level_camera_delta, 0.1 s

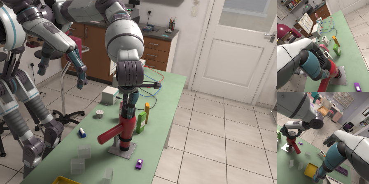R -201 304 609, 0 100 0, 95 0 -31, 119, tips 21 -14 152, 30 130 154, 6 130 155. L 18 516 777, 0 100 1, 7 1 -100, 49, tips 24 -23 153, 30 -93 155, 5 -92 154. Camera 740, 5 48 88, 99 -11 0

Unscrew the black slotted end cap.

R500500499 L499499498500500501485t501487497i500510498m501504498
